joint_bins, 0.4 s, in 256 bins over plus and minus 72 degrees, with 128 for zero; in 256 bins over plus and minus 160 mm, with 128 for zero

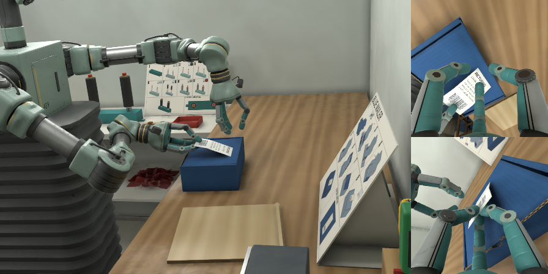R joints 52 5 -91 112 23 -133 -48, 518 61 116, 97 1 -22, -22 0 -97, 0, tips 0 -8 146, 6 3 146, -5 3 146. L joints 90 21 -88 74 -131 105 20, 625 113 145, 15 0 -99, 99 1 15, 36, tips 0 26 147, 23 -13 146, -22 -13 147. Torso joints 344. Base. Camera 791 -1328 583, -17 94 -30, 99 14 -9

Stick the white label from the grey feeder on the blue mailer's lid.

125 127 136 130 141 125 124 17 128 128 128 128 128 128 128 128 128 125 119 127 122 126 125 133 65 128 128 128 128 128 128 128 128 128 128 128 128 128
